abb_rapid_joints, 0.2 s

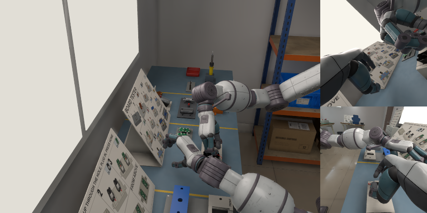R joints 66 20 -39 90 80 -86 -20, 653 48 872, -39 15 -91, 28 96 3, 7, tips 24 39 133, 26 78 135, 9 54 92. L joints 46 26 -17 95 78 -36 -56, 829 119 889, 59 -40 -70, -40 61 -69, 57, tips 21 -19 153, 30 -97 155, 5 -97 154. Torso joints 462. Base. Camera 709 1095 1660, 15 -86 -49, -99 -17 0
T_ROB_R: MoveAbsJ [65.5,19.8,-39.4,90.3,79.5,-86.1,-20.2], vmax, fine, tool0;
T_ROB_R: g_MoveTo 6.7;
T_ROB_R: Set_thumb [23.9,38.9,133.1];
T_ROB_R: Set_index [26.5,77.7,135.2];
T_ROB_R: Set_middle [8.8,54.2,92.4];
T_ROB_L: MoveAbsJ [45.6,25.7,-16.8,95.1,77.5,-36.0,-56.1], vmax, fine, tool0;
T_ROB_L: g_MoveTo 57.1;
T_ROB_L: Set_thumb [21.2,-19.3,153.1];
T_ROB_L: Set_index [30.0,-97.0,154.7];
T_ROB_L: Set_middle [5.5,-96.6,154.3];
Set_torso [461.9];
Set_base [0.0,0.0,0.0];

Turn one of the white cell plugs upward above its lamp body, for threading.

T_ROB_R: MoveAbsJ [64.4,22.1,-41.1,98.4,72.0,-82.1,-21.9], vmax, fine, tool0;
T_ROB_R: g_MoveTo 7.3;
T_ROB_R: Set_thumb [24.0,38.8,133.4];
T_ROB_R: Set_index [26.3,77.3,135.4];
T_ROB_R: Set_middle [8.8,54.2,92.3];
T_ROB_L: MoveAbsJ [45.6,25.7,-16.9,95.1,77.4,-36.0,-55.9], vmax, fine, tool0;
T_ROB_L: Set_thumb [21.2,-19.4,153.1];
T_ROB_L: Set_index [30.0,-96.9,154.7];
T_ROB_L: Set_middle [5.5,-96.9,154.9];
Set_base [0.1,-0.1,0.0];
